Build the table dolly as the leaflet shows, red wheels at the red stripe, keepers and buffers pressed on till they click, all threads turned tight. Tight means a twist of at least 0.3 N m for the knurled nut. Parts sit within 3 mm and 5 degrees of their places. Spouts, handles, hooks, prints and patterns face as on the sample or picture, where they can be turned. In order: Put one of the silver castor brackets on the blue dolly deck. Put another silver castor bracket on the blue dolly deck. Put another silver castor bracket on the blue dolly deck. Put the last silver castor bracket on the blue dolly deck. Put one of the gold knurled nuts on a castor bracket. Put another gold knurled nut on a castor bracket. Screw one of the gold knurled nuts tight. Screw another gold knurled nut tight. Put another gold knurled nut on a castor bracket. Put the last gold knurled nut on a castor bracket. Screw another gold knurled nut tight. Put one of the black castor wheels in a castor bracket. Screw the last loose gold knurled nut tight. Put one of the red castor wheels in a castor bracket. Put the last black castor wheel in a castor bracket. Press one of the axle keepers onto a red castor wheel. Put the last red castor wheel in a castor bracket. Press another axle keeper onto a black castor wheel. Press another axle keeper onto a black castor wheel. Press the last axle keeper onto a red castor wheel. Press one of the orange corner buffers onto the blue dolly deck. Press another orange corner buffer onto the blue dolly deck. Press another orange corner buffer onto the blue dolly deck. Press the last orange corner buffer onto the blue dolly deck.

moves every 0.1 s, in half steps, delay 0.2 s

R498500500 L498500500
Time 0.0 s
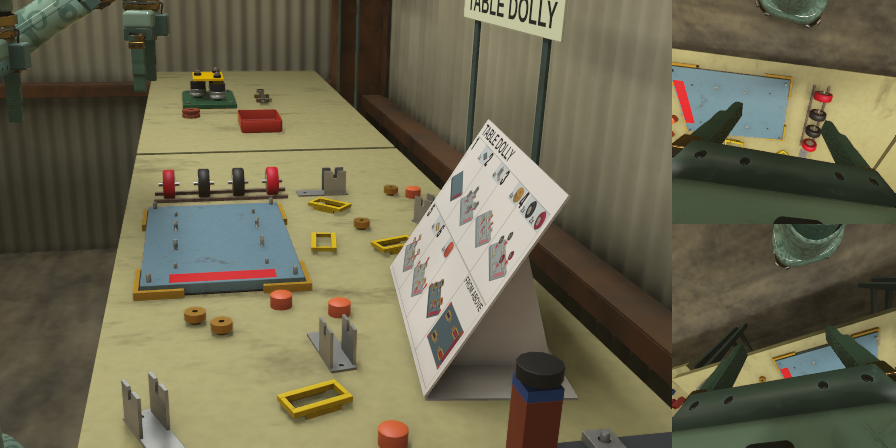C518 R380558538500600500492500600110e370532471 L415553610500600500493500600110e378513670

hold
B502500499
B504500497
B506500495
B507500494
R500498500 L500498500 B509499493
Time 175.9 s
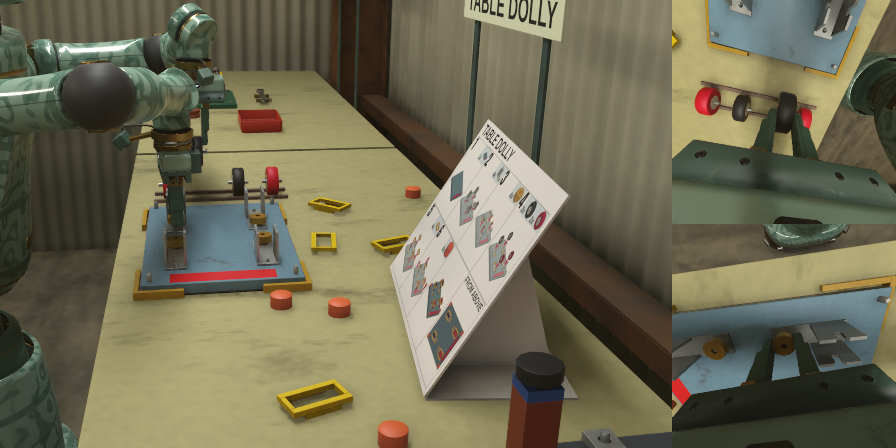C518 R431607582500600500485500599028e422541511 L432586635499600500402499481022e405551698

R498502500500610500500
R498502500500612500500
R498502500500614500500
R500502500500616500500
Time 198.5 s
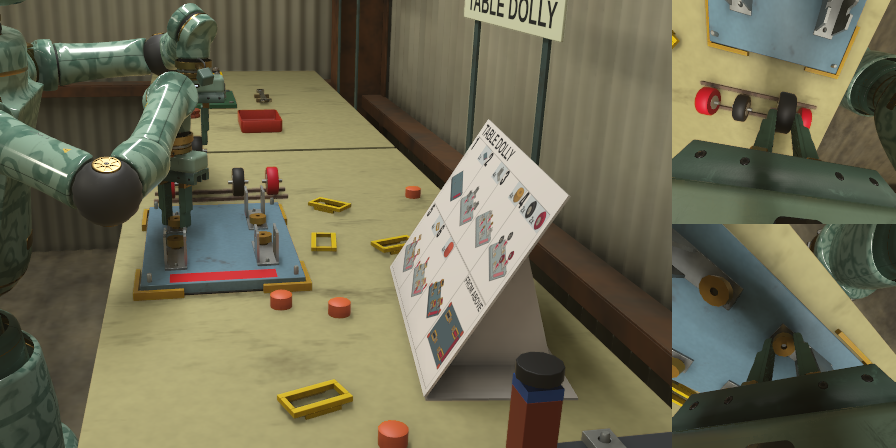C518 R431609583500600500422500562027e422574513 L432586635499600500402500481022e405551698

hold
hold
R500500500500498500511
hold
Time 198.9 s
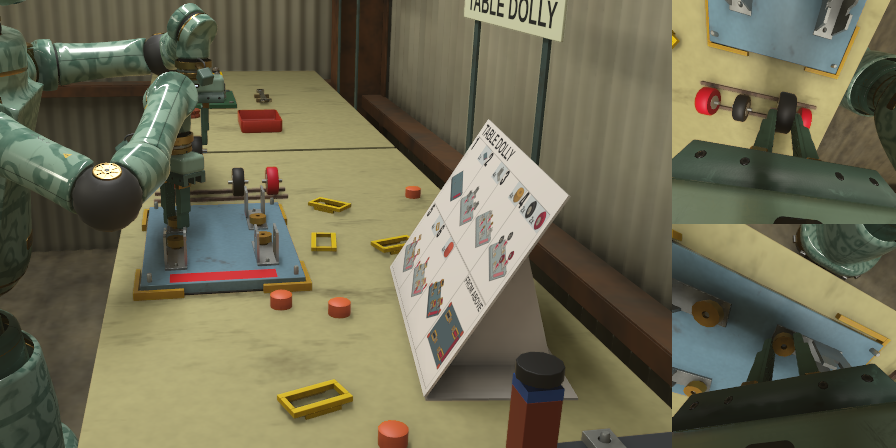C518 R431609583500600500425500566027e422575513 L432586635499600500402500481022e405551698

hold
hold
R498498498500474500500
R498498498500428500500
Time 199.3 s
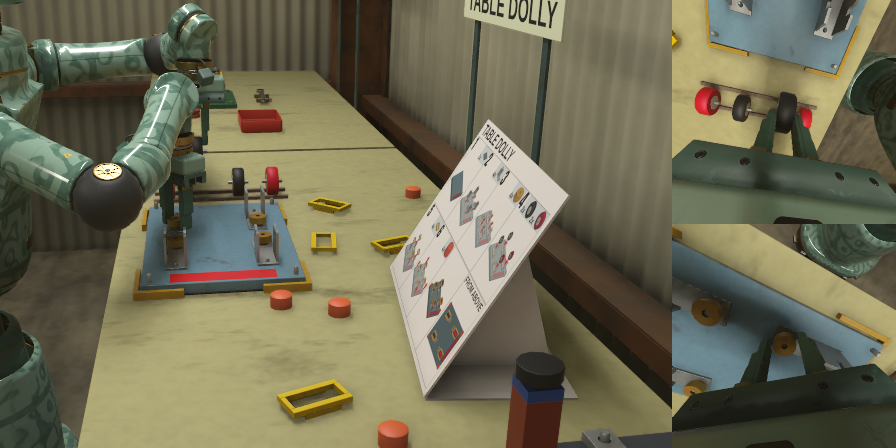C518 R431609583500600500423500563038e422575513 L432586635499600500402499481022e405551698

R498498500500396500500
R498500500500386500500
R498500500500386500500
R498498500500388500500
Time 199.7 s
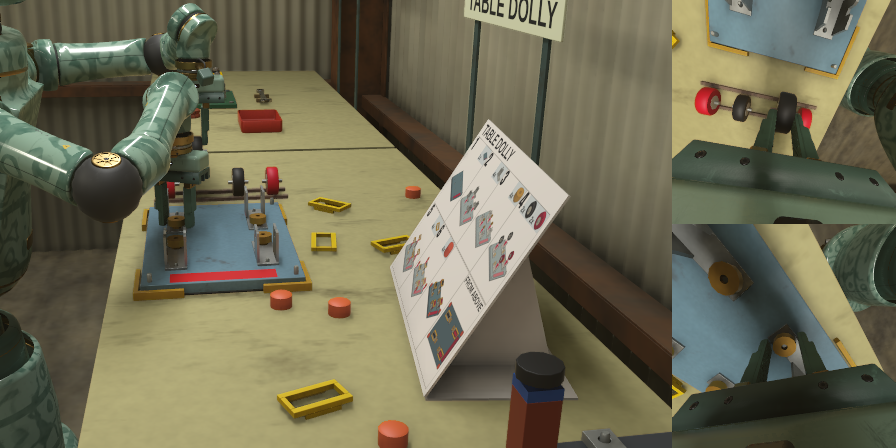C518 R431609582500600500400500502038e423570511 L432586635499600500402499481022e405551698

R498498500500386500500
R498498500500386500500
R500498500500386500500
R500498500500386500500
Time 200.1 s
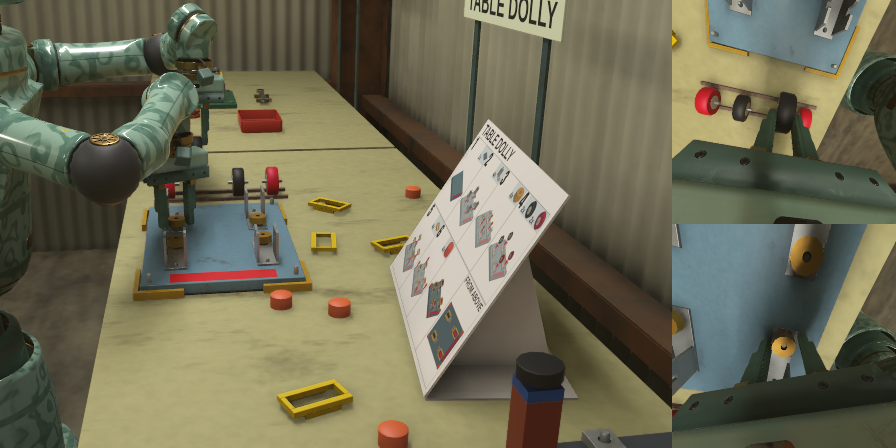C518 R431609583500600500434500425038e423563510 L432586635499600500402499481022e405551698

R500498500500386500500
R498498500500388500500
R498498500500388500500
R498498498500386500500
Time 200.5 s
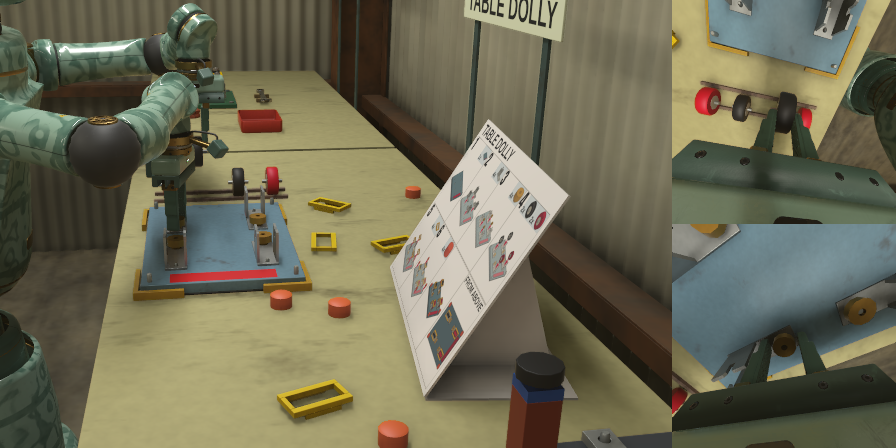C518 R431609583501600500526500403038e423557510 L432586635499600500402499481022e405551698

R500498498500386500500
R500500500500388500500
R498500502500388502500
R498498500500386502500
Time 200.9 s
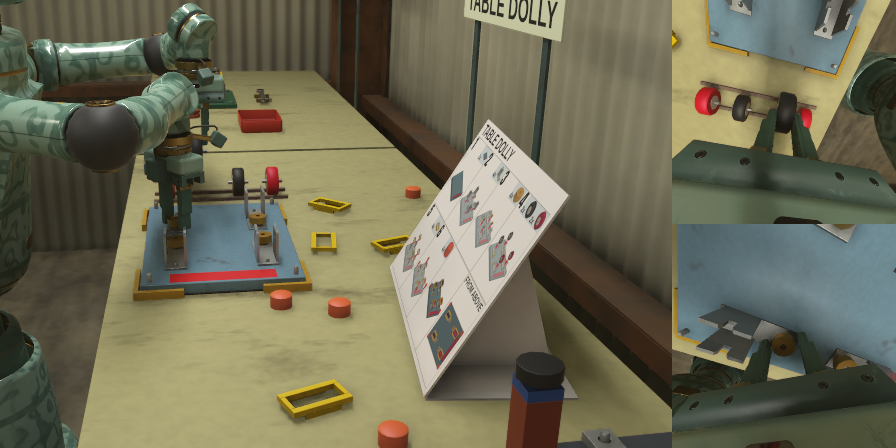C518 R431609582500600500591500457038e423552510 L432586635499600500402499481022e405551698

R500498500500386500500
R498498500502386500500
R498498500502386500500
R498498500500386500500
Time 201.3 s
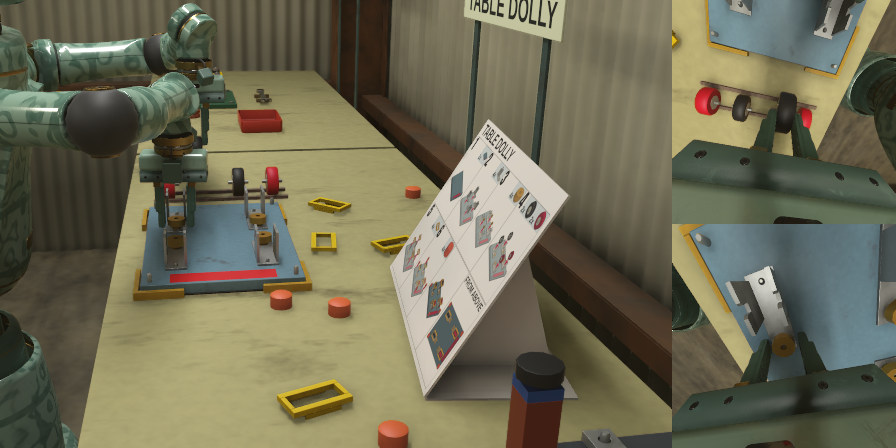C518 R431609583500600501591500542038e423547510 L432586635499600500402499481022e405551698

R498498500500386500500
R500498500500386500500
R500500498500412500500
R500500500500460500500
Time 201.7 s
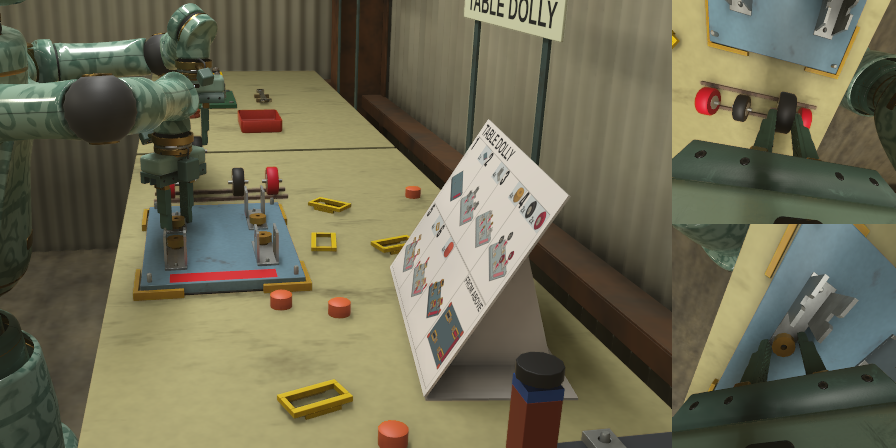C518 R431609582500600500536500593038e423543510 L432586635499600500402499481022e405551698

R498498500500490500500
R498498500
hold
R498500500500522500462
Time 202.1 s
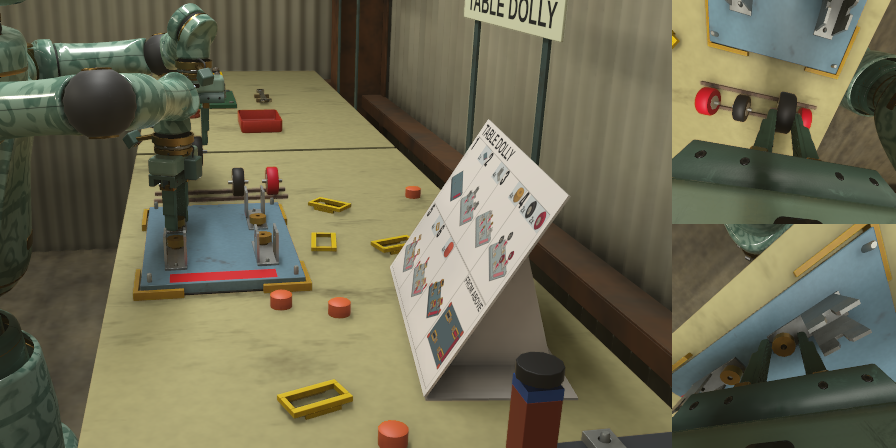C518 R431609582500600500518500598038e422542511 L432586635499600500402499481022e405551698

R498498500500560500500
R500498500500590500500
R500498500500608500500
R500498500500614500500
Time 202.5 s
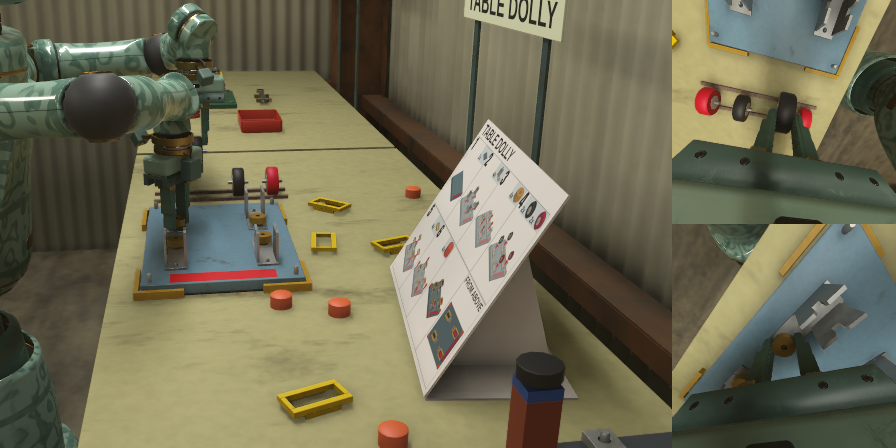C518 R431609582500600501564500577029e423544510 L432586635499600500402499481022e405551698

R500498500500616500500
R500498500500616500500
R500498500500616500500
R500498500500616500500
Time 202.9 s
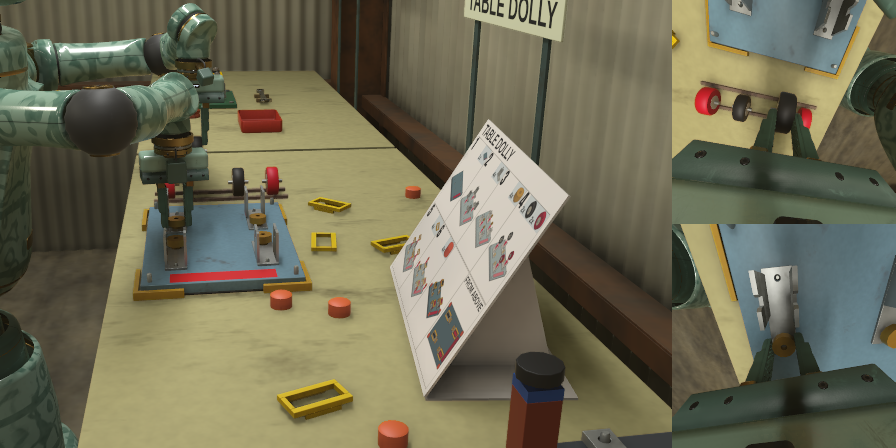C518 R431609582500600501599500510029e423549510 L432586635499600500402500481022e405551698

R500498500500616500500
R500498500500616500500
R500500500500616500500
R500500500500616500500
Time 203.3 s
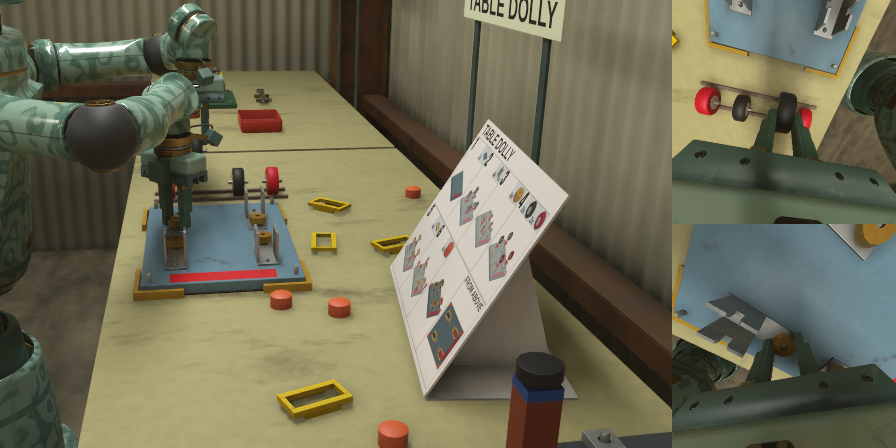C518 R431609583501600501562500422029e423554509 L432586635499600500402500481022e405551698

R500500500500616500500e500516502
R500500500500616500500
R500500500500614500500
R500500500500614500500
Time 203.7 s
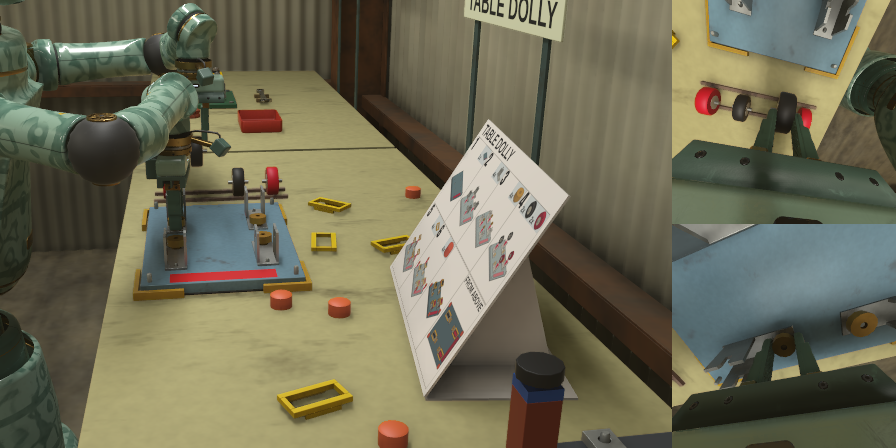C518 R431609582501600500479501402029e423558510 L432586635499600500402500481022e405551698

R500500500500616500500
R500500500500616500500
R500500500500616500500
R500500500500616500500
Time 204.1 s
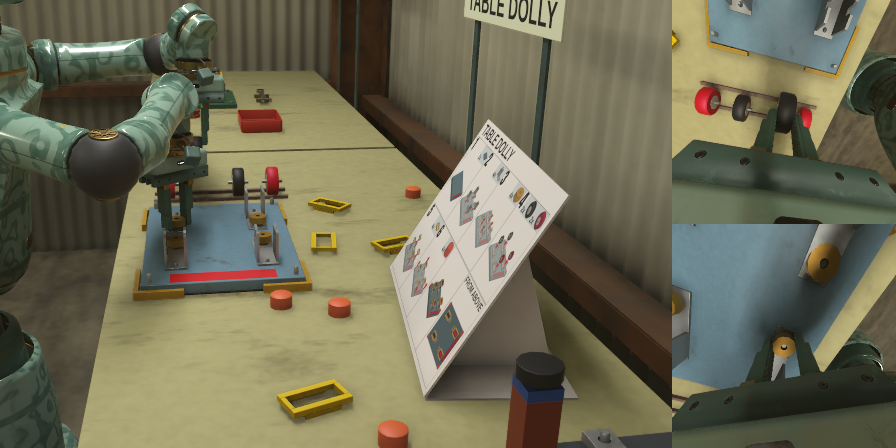C518 R431609582500600500411500455029e423564510 L432586635499600500402500481022e405551698

R500500500500616500500
R500500500500616500500
R500500500500616500500
R500500500500588500500
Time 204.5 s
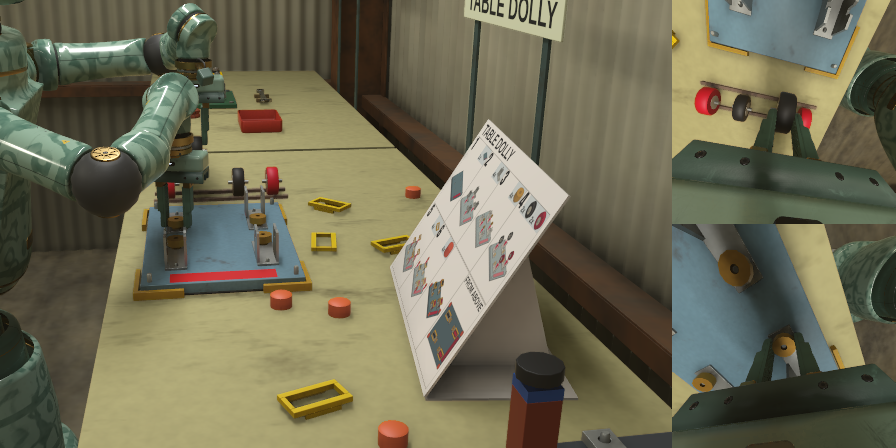C518 R431609582500600500405500531029e422571512 L432586635499600500402500481022e405551698

R500500500500540500500
R500500500500510500500
hold
hold
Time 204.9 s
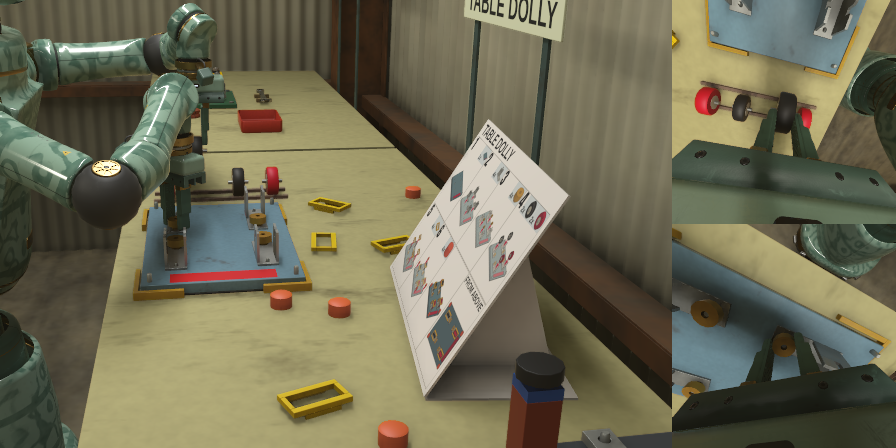C518 R431609582500600500425500566029e422574513 L432586635499600500402500481022e405551698

R500498500500498500510
hold
hold
hold
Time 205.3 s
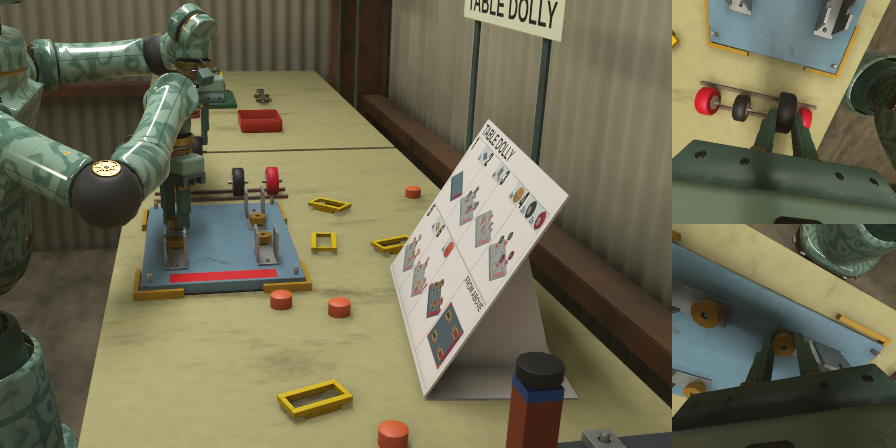C518 R431609582500600500425500566039e422574513 L432586635499600500402499481022e405551698

R498500500500474500500
R498500500500428500500
R498498500500398500500
R498498500500388500500
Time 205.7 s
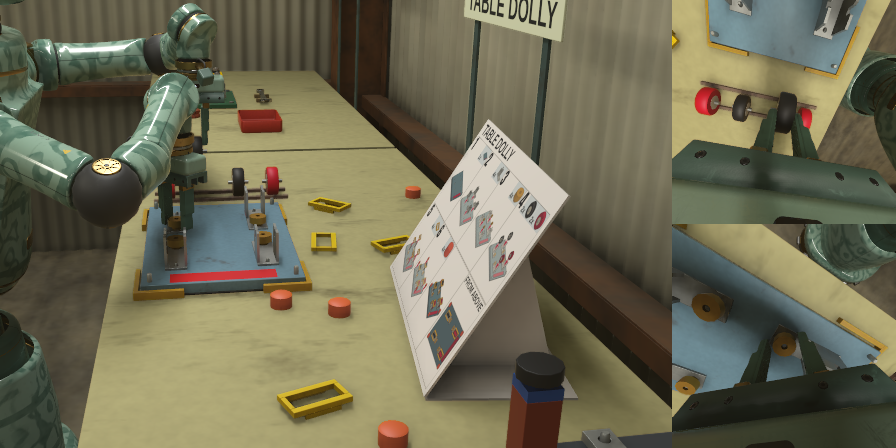C518 R431609582500600500410500545039e422572512 L432586635499600500402499481022e405551698

R498498500500388500500
R498498498500390500500
R498498498500388500500
R500500500500388500500
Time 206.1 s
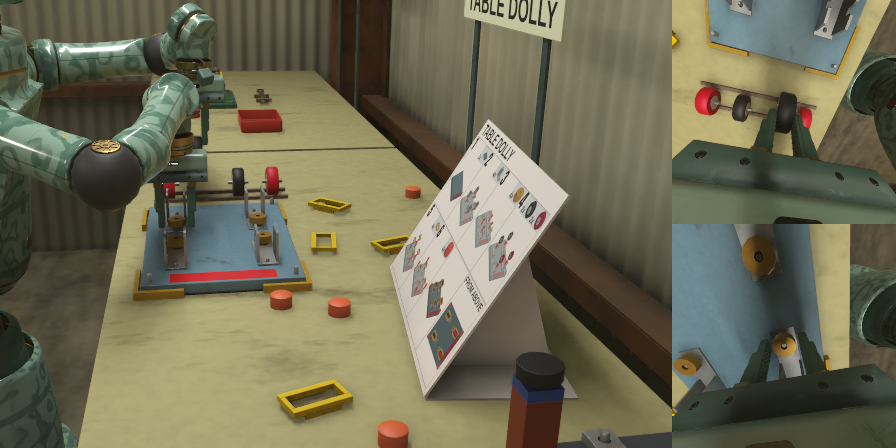C518 R431609582500600500407500462039e423565511 L432586635499600500402499481022e405551698

R500500500500388500500
R498498500500388500500
R498498500500388500500
R500498500500390500500
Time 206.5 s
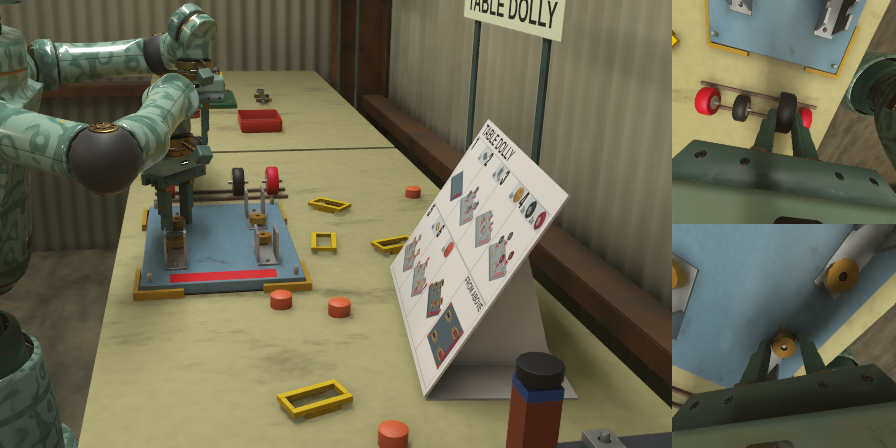C518 R431609582500600500469500405039e423559510 L432586635499600500402499481022e405551698

R500498500502390500500
R498498500500390502500
R498498500500388500500
R500498500500388500500
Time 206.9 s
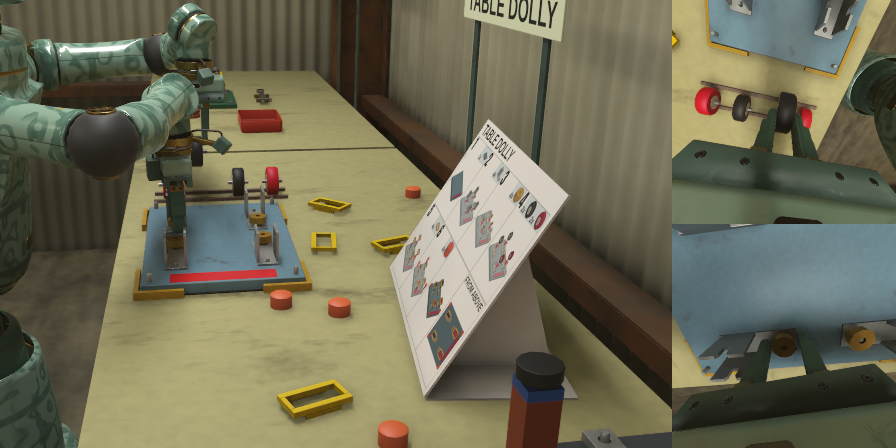C518 R431609582500600500560500420039e423554510 L432586635499600500402499481022e405551698

R498498498500388500500
R498498500500390500500
R500500500500388500500
R500500500500388500500
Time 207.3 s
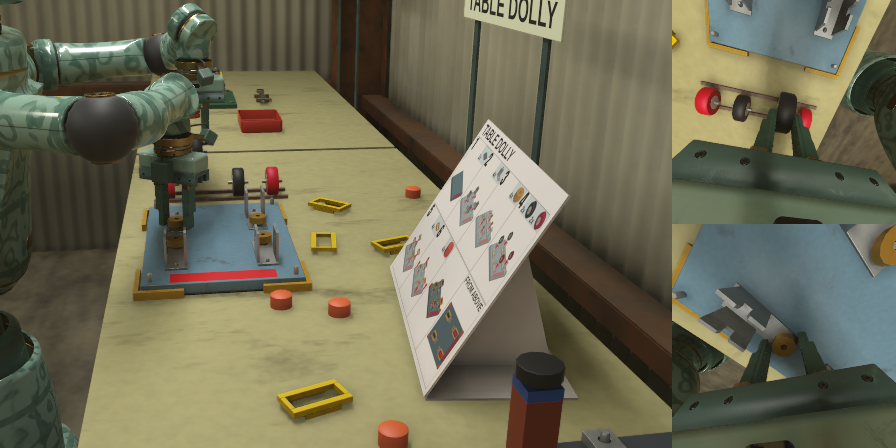C518 R431609582500600500600500493039e423549510 L432586635499600500402499481022e405551698

R498498500500390500500
R498498500500388502500
R498498500500414502500
R498498500500460500500
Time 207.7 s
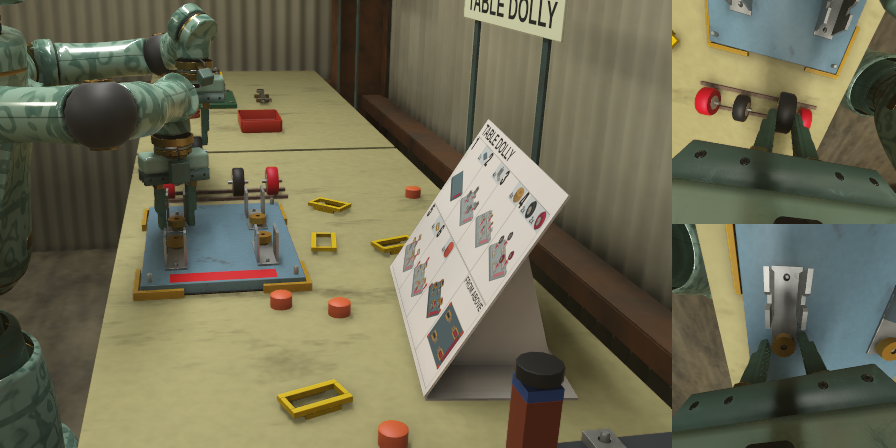C518 R431609582500600500578500563039e423545510 L432586635499600500402499481022e405551698

R498500500500490500500
hold
hold
R498496500500514500461
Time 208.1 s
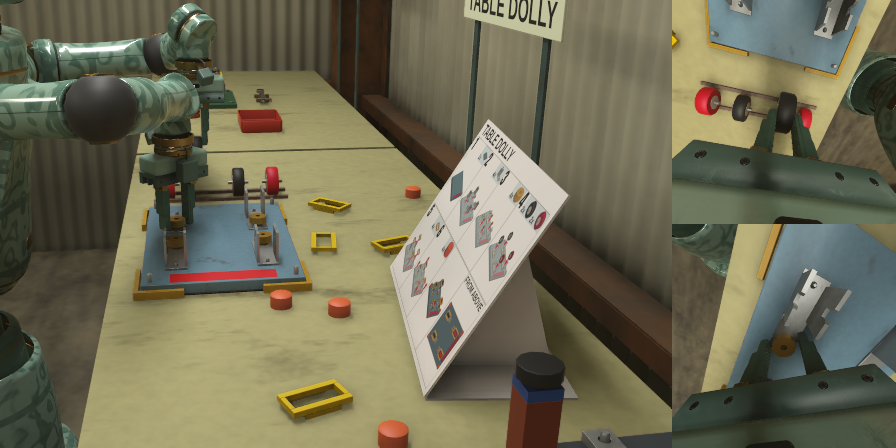C518 R431609582500600500565500576039e423544510 L432586635499600500402499481022e405551698

R498496498502534500500
R498498498502566500500
R500498498500596498500
R500498500500610498500
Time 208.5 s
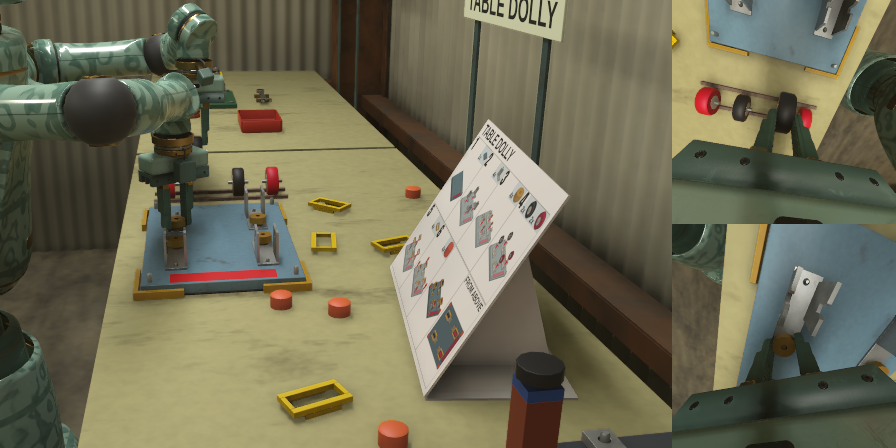C518 R431609583500600501583500555029e423545510 L432586635499600500402499481022e405551698

R500498498500612500500
R498498498500610500500
R498498498500610500500
R498498498500612500500
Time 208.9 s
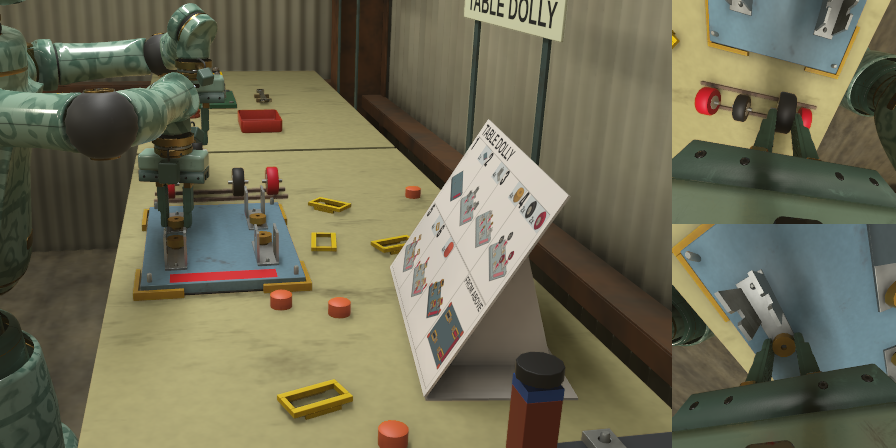C518 R431609583500600501597500475029e423550509 L432586635499600500402499481022e405551698

R498498498500612500500
R498498498500612500500
R498498498500610500500
R498498498500610500500
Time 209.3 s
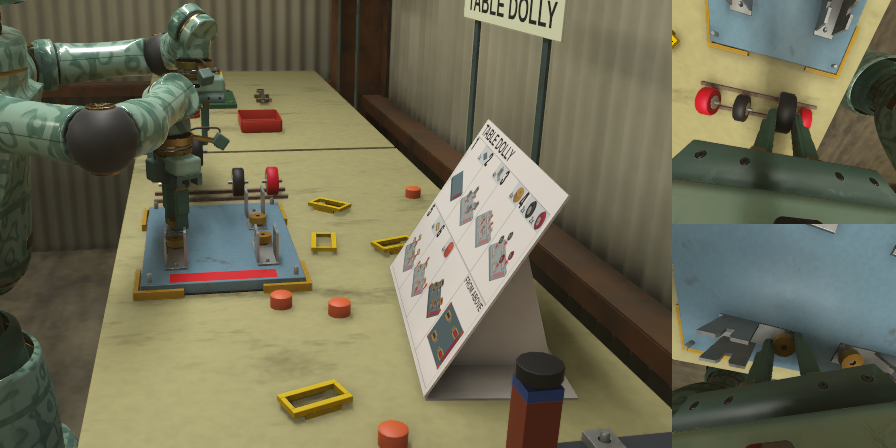C518 R431609583500600501545501410029e423555509 L432586635499600500402499481022e405551698

R498498498500612500500
R498498498500612500500
R498498500500610500500
R498498500500610500500
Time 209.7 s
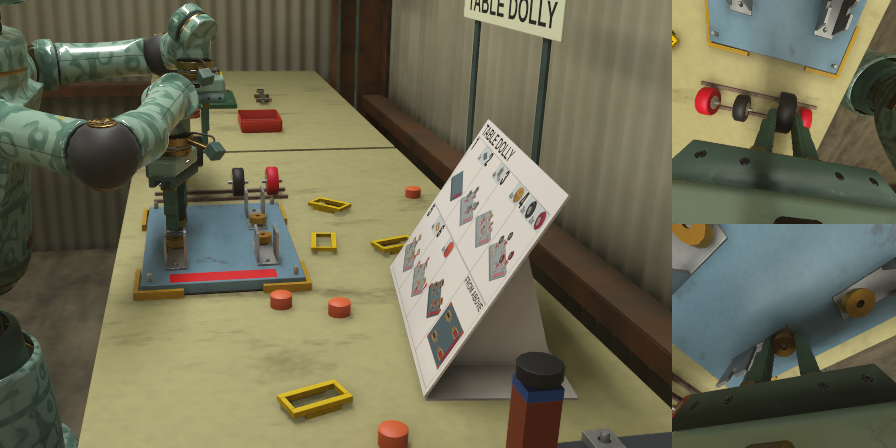C518 R431609582501600501453501412029e423560509 L432586635499600500402499481022e405551698

R498498500500604500500
R498498500500566500500
hold
hold
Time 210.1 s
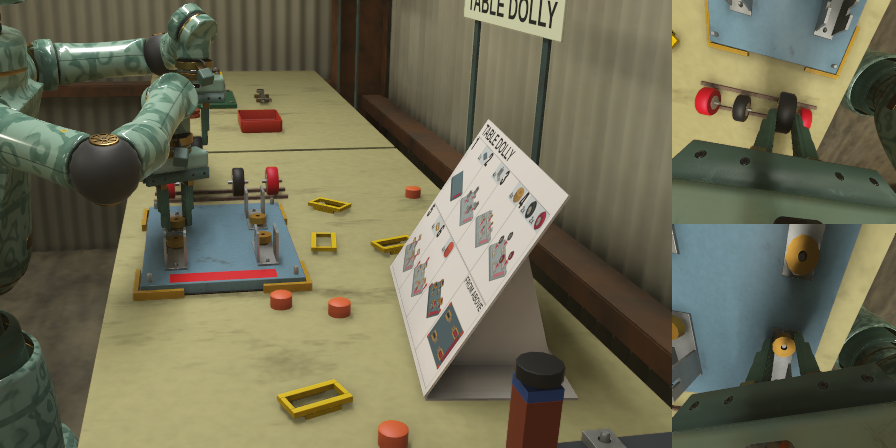C518 R431609582501600500412501452029e423565510 L432586635499600500402499481022e405551698

R498498500500506500500
hold
hold
R498498498500504500510
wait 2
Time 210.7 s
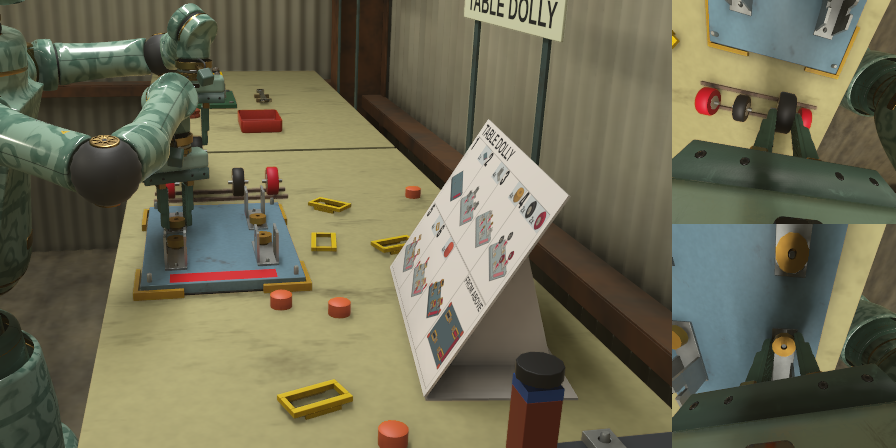C518 R431609582501600500412501453038e423565510 L432586635499600500402499481022e405551698

hold
R500484500
R500460500
R498434498
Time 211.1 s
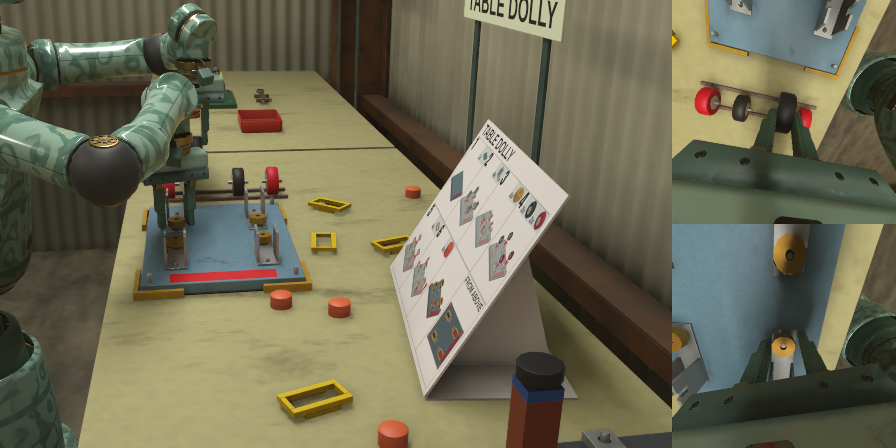C518 R431608582501600500411501454039e423564510 L432586635499600500402499481022e405551698

R497412490
R492402477 L496496486
R490406457 L494492460
R485414442 L492488434
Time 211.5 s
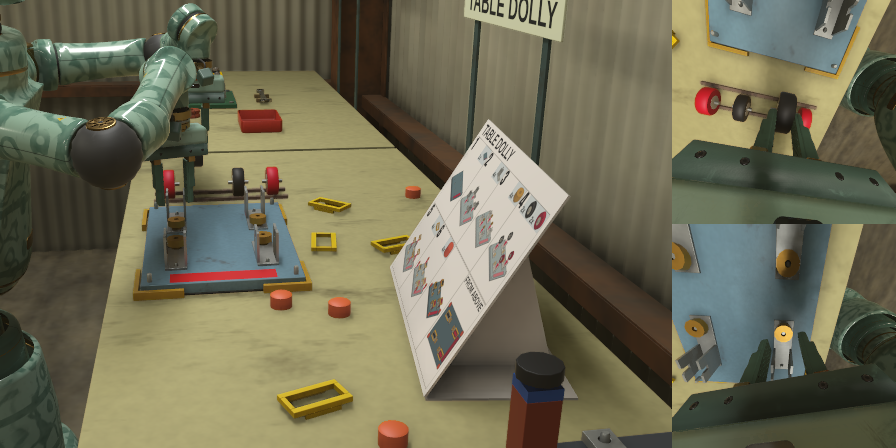C518 R431593581501600500411501454039e423554509 L432586635499600500402499481022e405551697

R484418432 L491488414e521490426
R483422426 L490490406
R482428424 L488490407
R481438428 L489494415
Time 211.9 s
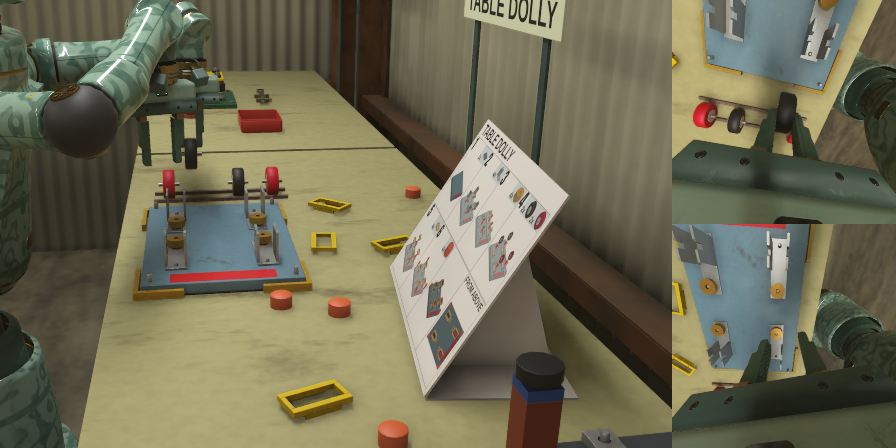C518 R428572565501600500411501454039e414543498 L431584617499600501402499481022e409548682

R484448434 L491498425
R488466445 L491506443498500498500
R490488459 L494514460
R494500477 L497512478
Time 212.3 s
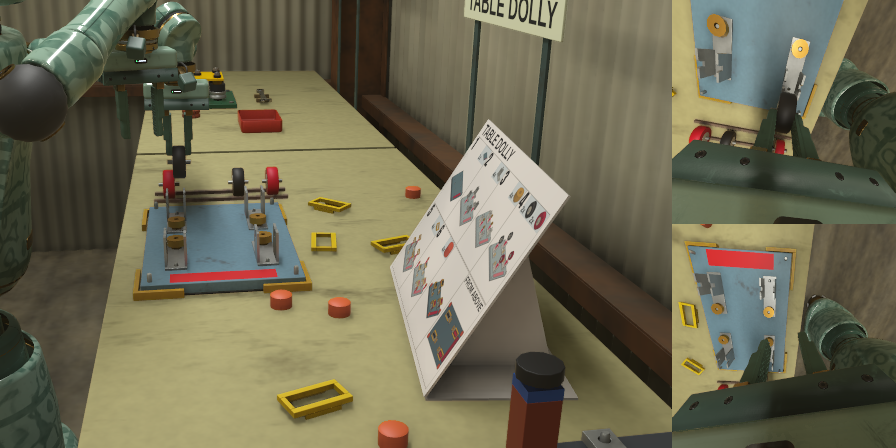C518 R425561552501600500411501454039e403538489 L429583601499600501402499481022e410547667

R499502490 L499506492
R498500498
hold
hold
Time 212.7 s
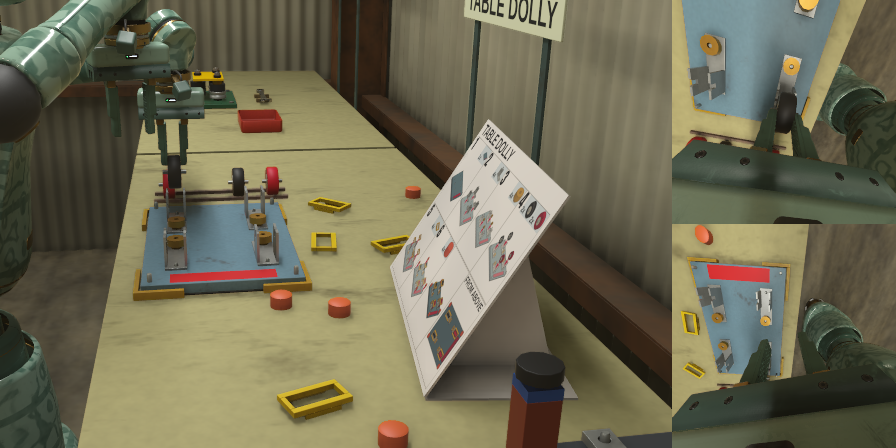C518 R424561547501600500411501454039e400538486 L429586597500600500402500481022e411549664

hold
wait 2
L500506500500502500500
L500516500502504500500
L498522500
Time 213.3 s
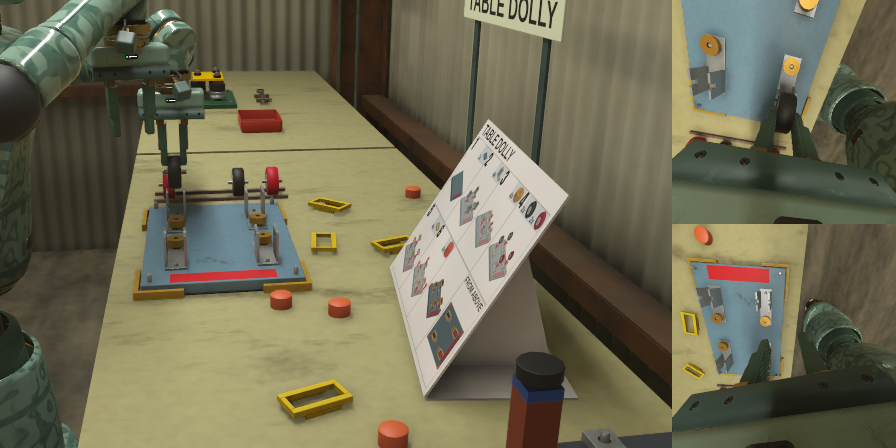C518 R424561547501600500411501454039e400538486 L429586597500600500402500482022e411549664

L498522500
L498522500
L498522500
L500518500
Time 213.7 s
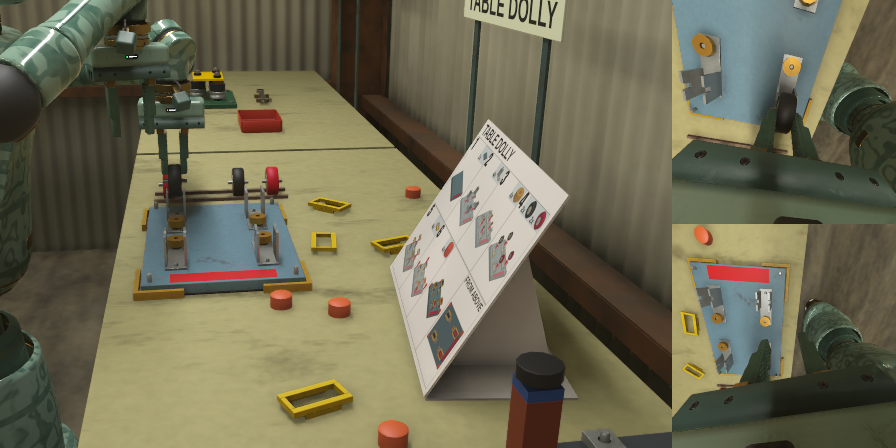C518 R424561547501600500411501454039e400538486 L429592597500600501402500483022e411553664

L498516500
L498514500
L500510500500500498500
L498508500
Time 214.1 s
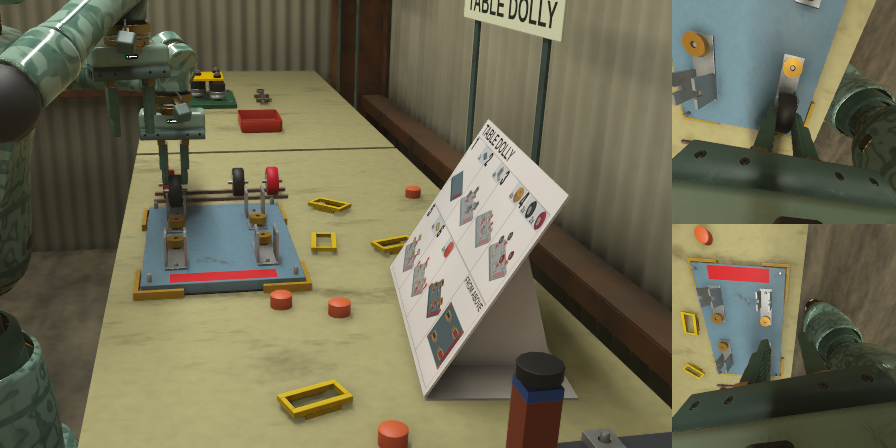C518 R424561547501600500411501454039e400538486 L429596597500600501401500483022e411556664

L498506500
hold
hold
hold
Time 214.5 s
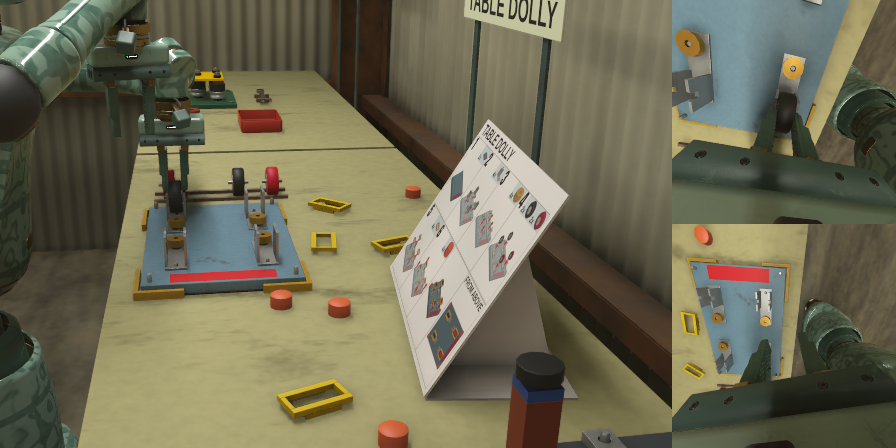C518 R424561547501600500411501454039e400538486 L429597597501600501401501483022e411558665

L498498500500500500516
hold
hold
L500500500
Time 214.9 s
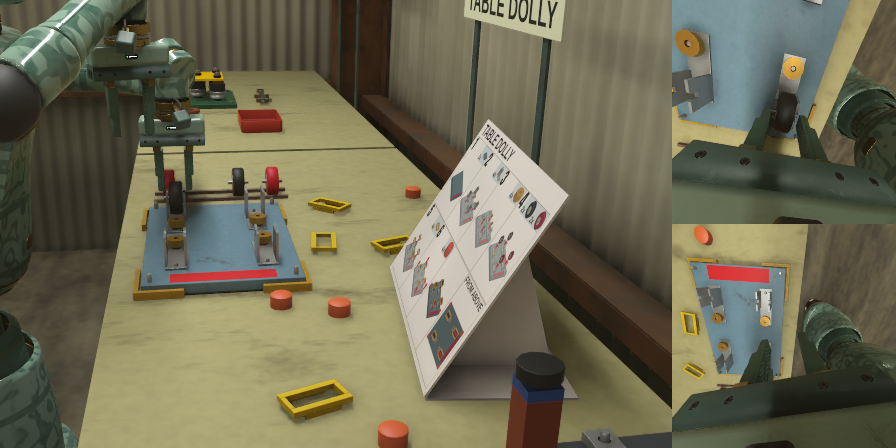C518 R424561547501600500411501454039e400538486 L429597597500600501401501483038e411558665

L498486502
L497462507
L490448528
L479448560
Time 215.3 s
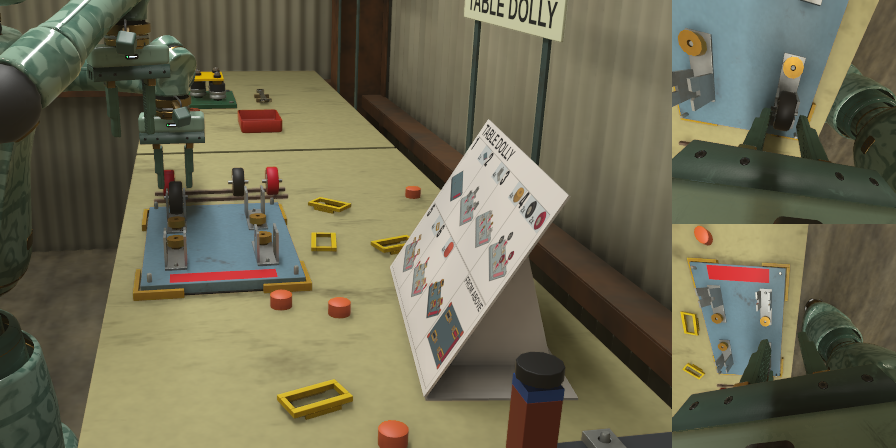C518 R424561547501600500411501454039e400538486 L429592599501600501402501483038e411555665

R498504516 L472454585
R496512543500502500500 L468460598
R495520572500504500500 L467466602
R491526590500506500500 L467470602e472482595
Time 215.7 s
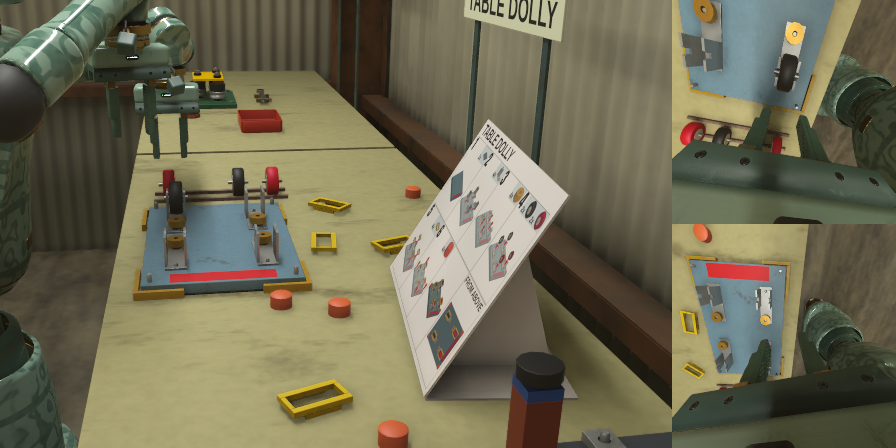C518 R424563554501600500411501455039e403539489 L422582617501600500401501483038e409546682

R491530598500508500500 L467472602
R491532602502510500500 L467472602
R491532604502510500500 L467472602e444472595
R491532602502510500500 L467472602500498502500e433472595
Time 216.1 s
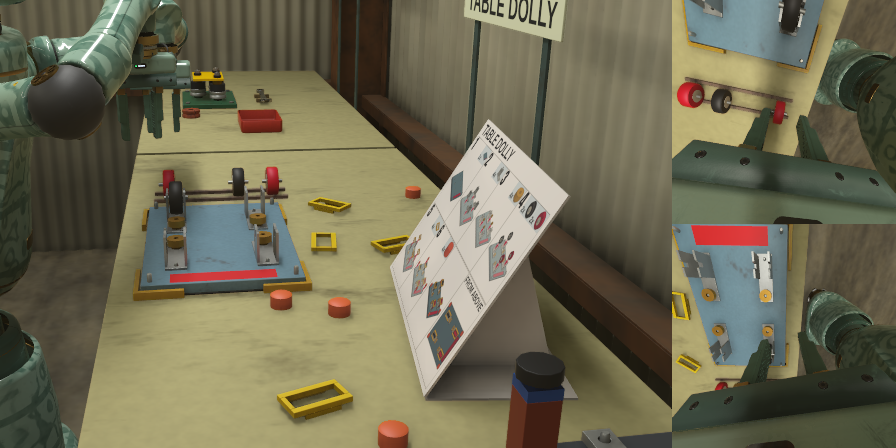C518 R422569573501600500408501460039e419541505 L416577637501600500402501483038e401542704

R491532602502510500500 L465474602e428478586
R491532604502508500500 L465474602e417478583
R491530604500508500500 L467476602e408476576
R491532602500510500500 L465478602
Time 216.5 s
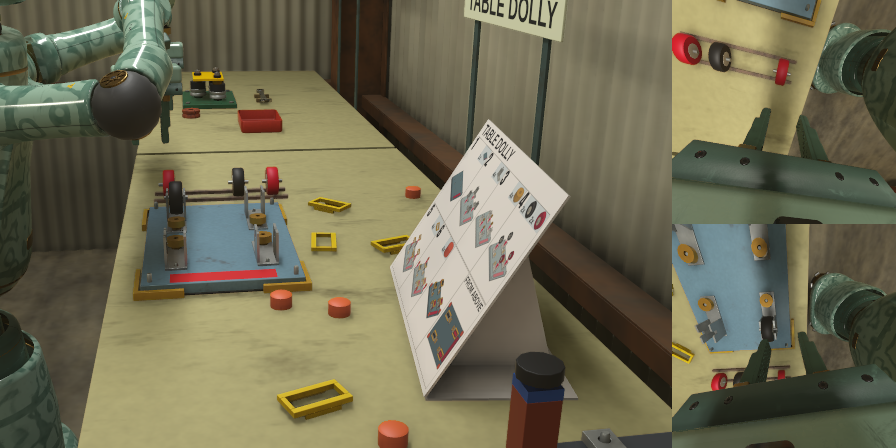C518 R419577599500600500405500467039e430546528 L407571661501600499402501482038e384537723

R493534602502510500500 L465484602e376458563
R493534602502510500500 L467490604e368454550
R493534600502510500500 L470498594e390484537
R493536600502510498500 L471512579e422520530
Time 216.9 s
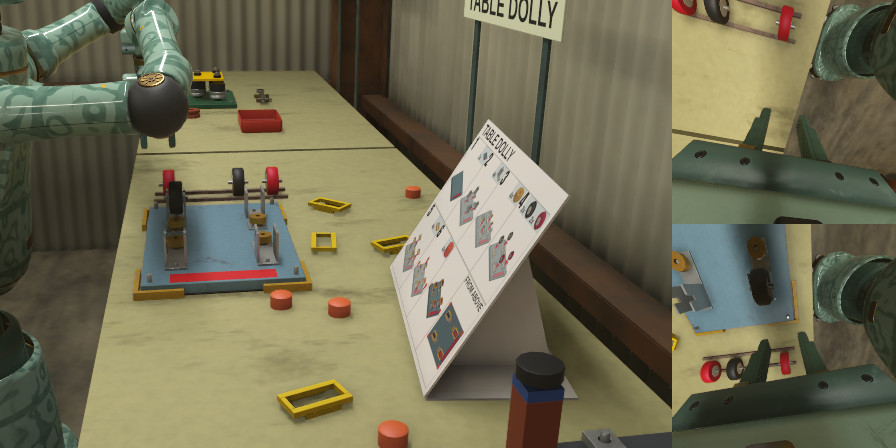C518 R417584618499600500403499474039e433551551 L401568681501600499402501482038e358530737

R495538590502508498500 L481526560
R495536578502506498500 L489532534
R497536559 L494526513
R500532538
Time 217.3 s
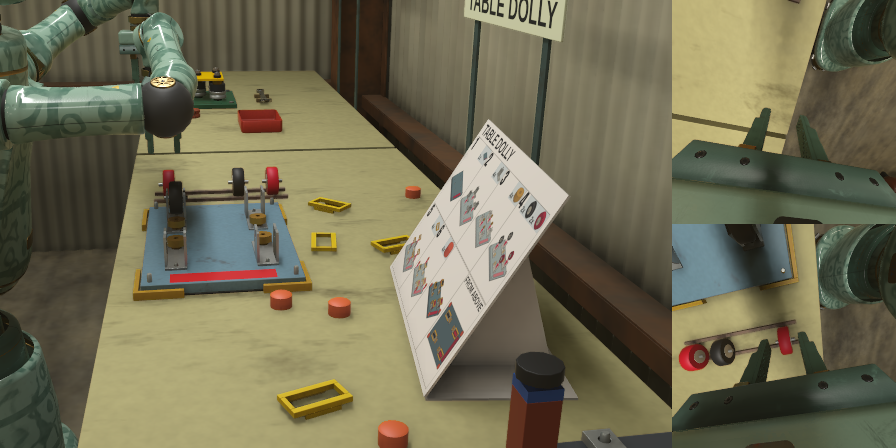C518 R415593640500600500402500480039e431555569 L396574694500600499402500482038e346536742

R501522520 L498502500
R501510508
hold
L500498500
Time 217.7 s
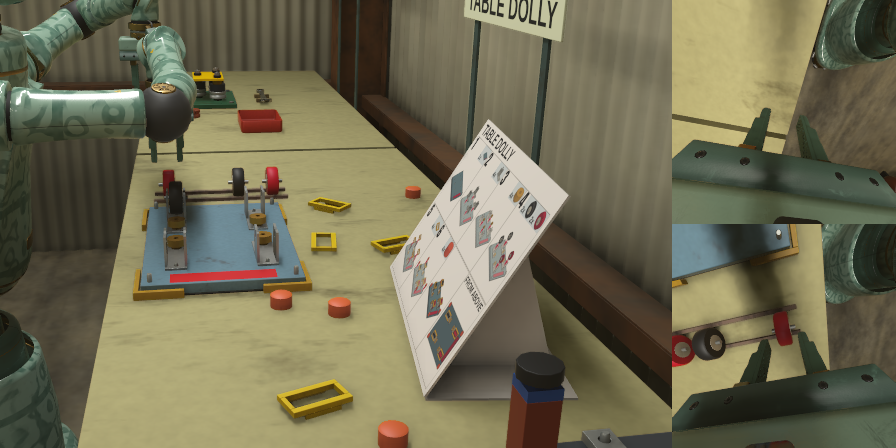C518 R415597644500600501402500480039e429558574 L396575695500600500402500482038e345537743

hold
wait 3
R498508498500502500500
R498518498
R500524498
